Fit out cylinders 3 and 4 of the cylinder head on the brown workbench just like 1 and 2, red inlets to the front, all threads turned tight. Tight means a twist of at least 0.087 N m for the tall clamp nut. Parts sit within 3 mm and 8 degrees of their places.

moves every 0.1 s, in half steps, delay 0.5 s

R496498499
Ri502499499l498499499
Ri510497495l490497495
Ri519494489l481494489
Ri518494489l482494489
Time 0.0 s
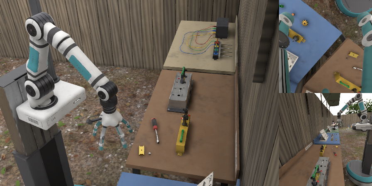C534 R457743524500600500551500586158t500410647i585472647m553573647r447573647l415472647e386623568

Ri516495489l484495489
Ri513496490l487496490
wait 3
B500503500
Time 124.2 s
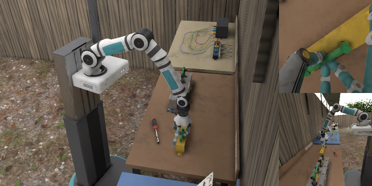C534 R550812607500600499597500475007t500487646i600468640m506509647r493509646l401468640e493667631

R506472622
R506472622i497501501
R504472621l503501501
R504474621
R506474622
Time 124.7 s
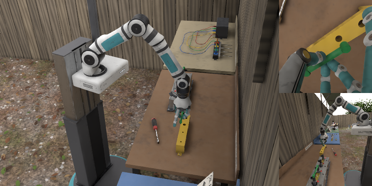C534 R551799630500600499597499475007t500487646i593470644m506509646r493509646l405469643e490656643

R505472624
R506472622
R506472622
R506472622
R506472622
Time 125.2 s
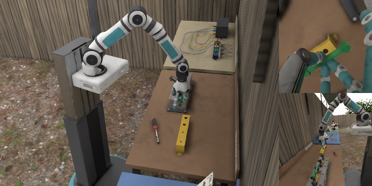C534 R554791668500600499597499475007t500487646i590471645m506509647r493509646l410471645e488650665

R504476619
R502496609
R502518590502500500500m494486491r506488492l501500500
R502536551
R499544514
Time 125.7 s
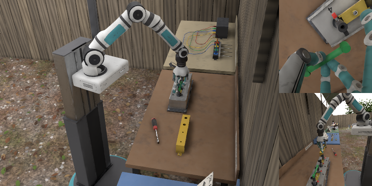C534 R556784702500600499597500475007t500487646i590471645m506509647r493509646l410471645e486650681

R496530497
hold
hold
hold
R500500500502500498500
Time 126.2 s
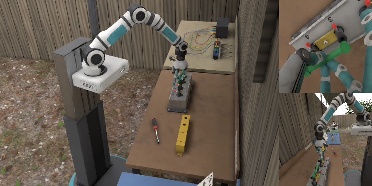C534 R557790721500600499597500475007t500487646i590471645m506509647r493509646l411471645e488658691

R502504500503500496500
R500508500503502496500
R498508500
R496508499
R498510500
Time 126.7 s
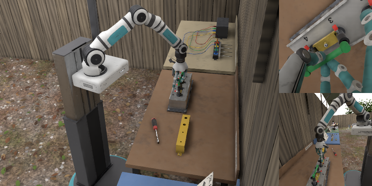C534 R558791721500600500597500475007t500487646i590471645m506509647r493509646l411471645e489659691

R498510500
R498508500
R496504499
hold
hold
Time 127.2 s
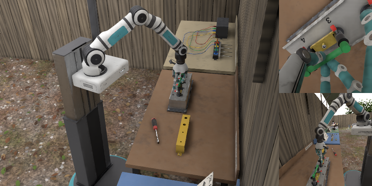C534 R558794721502600501597499474007t500487646i590471645m506509647r493509646l411471645e489660691

R496500499t500508495m497493496r503494496
Rt500501500m500499500r501500500
R496498499t500499500m500501500r500501500
Rm501501500r499501500
R496498499t500499499
R498496500i502500499m501501499r499501499l498500499
R498494500t500495500i504499498m504504500r496504500l496499498
R496490499t500490500i513496492m507509499r494508500l486496493
R496466499t500488501i516494490m508511500r493510501l486495492
R494436501t500488500i515495490m508511500r493510500l484495489
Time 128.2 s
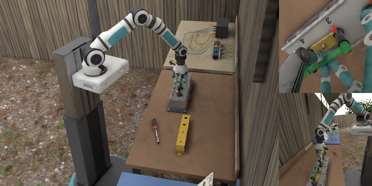C534 R558795721502600501597499474011t500485646i590471645m507511647r492511647l411471645e490661692

R479406502t500489500i512496492m507510500r493510500l488496491
R464390507t500489500i507498494m507509500r493510500l491497493
R442390513i505498496m506508500r494508500
R429402516l498499498
R438424514l499500499
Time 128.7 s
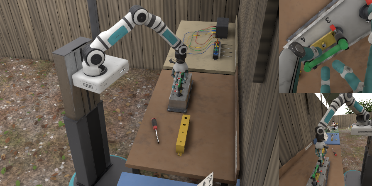C534 R558788722502600501597499474035t500473647i605466636m515520646r486520646l397466637e487656691

R455446509
R476472505l499500499
hold
hold
hold
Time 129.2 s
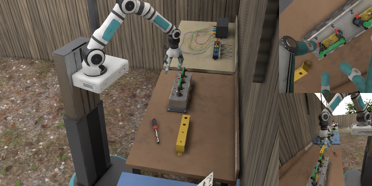C534 R544762725503600501597498474059t500462647i613463629m522531646r478530646l388463630e470637687

R496498499
hold
hold
R496498499
hold
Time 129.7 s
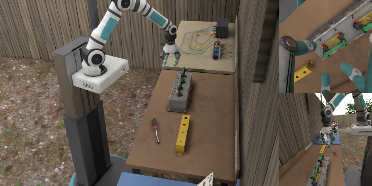C534 R541758726502600501597499474060t500462647i613463629m522531646r478530646l389464631e467635686

hold
hold
hold
hold
hold
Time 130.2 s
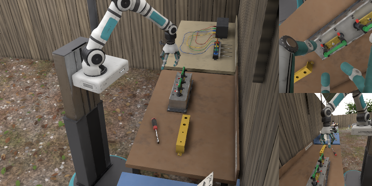C534 R541758726502600501597499474060t500462647i613463629m523531646r478530646l389464631e467635686

hold
hold
hold
hold
hold
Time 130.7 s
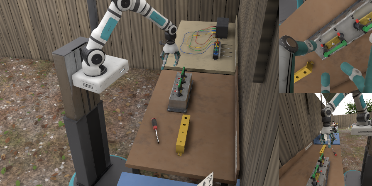C534 R541758726502600501597499474060t500462647i613463629m523531646r478530646l389464631e467635686

done
